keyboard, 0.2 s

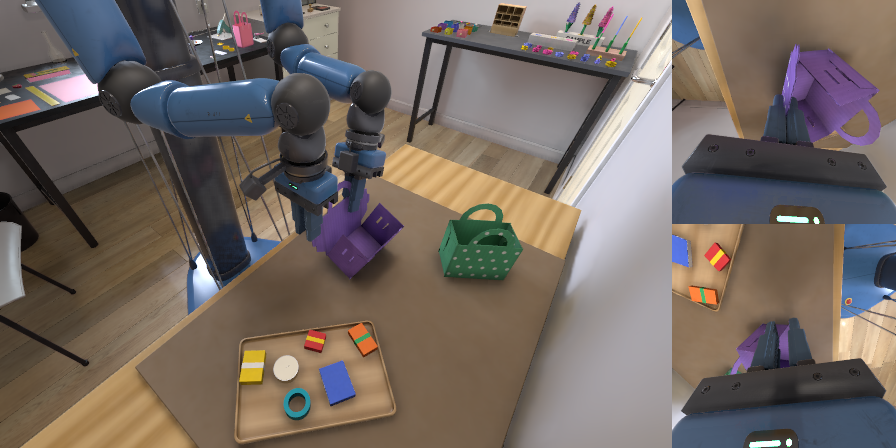R -43 397 399, 0 100 -1, -76 0 65, 16. L 40 438 515, -13 93 -34, 76 -13 -64, 5. Base. Camera 552, 1 69 72, 100 -2 0

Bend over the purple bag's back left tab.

L> d7 r10 s5 i4 j4
